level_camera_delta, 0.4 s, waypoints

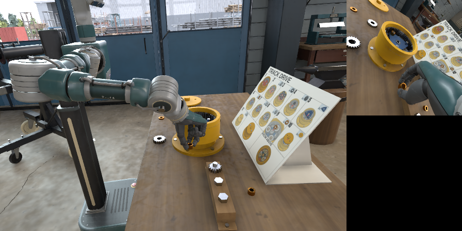R 29 348 566, 3 100 -1, 65 -1 76, 12, tips 15 33 124, 24 58 125, 6 61 125, -10 40 59, -21 39 53. Base. Camera 453, -2 40 92, 100 6 0

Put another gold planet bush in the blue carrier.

R533458569500467500488t501509497i499496499m500494498r499502497l500501499 B500500500
